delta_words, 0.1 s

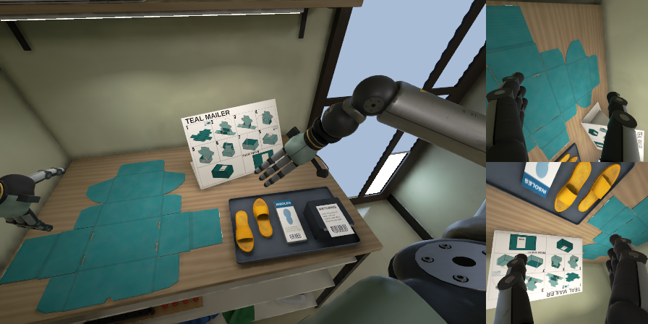R 108 432 461, -46 85 26, -66 -13 -74, 126, tips 0 -75 145, 23 74 147, 0 74 147, -23 74 147. L -518 437 341, -15 81 56, 17 -54 82, 126, tips 0 76 145, 23 -74 147, 0 -74 147, -23 -74 147. Base. Head -27 42. Camera 1498, 0 67 74, 100 0 0

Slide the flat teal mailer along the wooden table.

R right 0 L left 54 down 4 away 2 tipaway 5 ccw 8 tipright 1 B500500500
